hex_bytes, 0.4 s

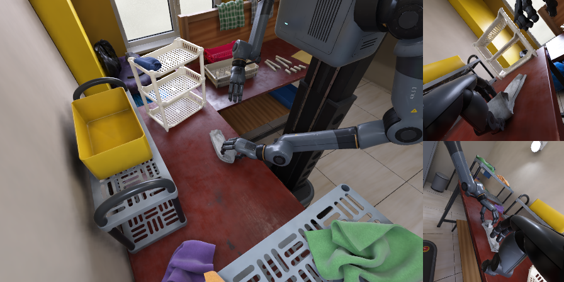R 111 611 814, -5 97 -25, -21 -25 -94, 52, tips 17 13 124, 27 81 125, 6 81 125, -16 81 121. L 68 710 557, -50 84 23, 76 55 -34, 48, tips 17 -15 123, 27 -80 125, 6 -80 125, -16 -80 121. Base. Camera 743, -2 75 66, 100 3 0

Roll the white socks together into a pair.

8008008008008008007508008008008008008008008008008008008007F580F82A7DF7FE8029F17FD7D28007F8856800800865801808856801800800800
